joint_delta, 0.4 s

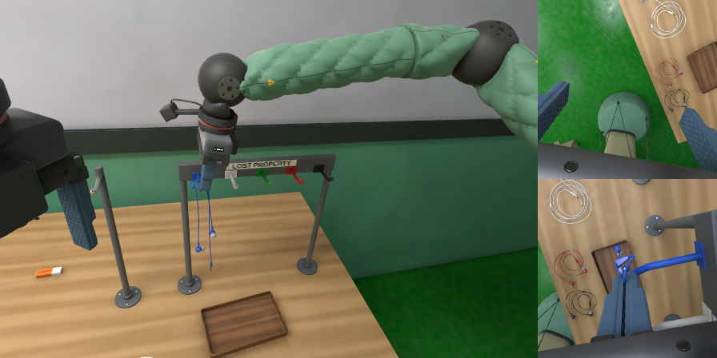R joints 123 34 -124 84 -62 71 2, 919 -211 409, 13 10 -99, 61 -79 0, 1. L joints 123 32 -105 82 -64 97 -133, 851 163 557, 0 0 -100, 0 -100 0, 110. Torso joints 696. Camera 628 247 774, 27 -80 -54, -92 -38 9

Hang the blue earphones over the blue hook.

R492508502476498508473499
